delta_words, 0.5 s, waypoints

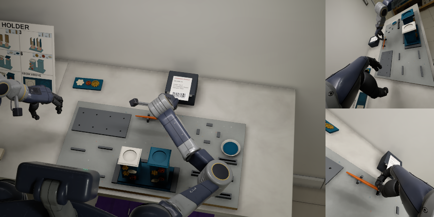R -26 1550 1087, -2 100 0, 19 0 98, 0, tips 14 49 120, 22 53 124, 10 56 125, -10 42 57, -21 38 54. L -426 1399 992, 0 100 1, -91 0 -42, 60, tips 14 -9 124, 24 -84 125, 6 -84 125, -10 -40 66, -21 -39 60. Base. Camera 1621, -1 81 58, 100 2 0

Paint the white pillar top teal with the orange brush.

R right 0 open 24t501478503i502514502m496510501r500498507l500501505 L right 0 close 1t500500500i500500500r500499499l500500500 B500500500
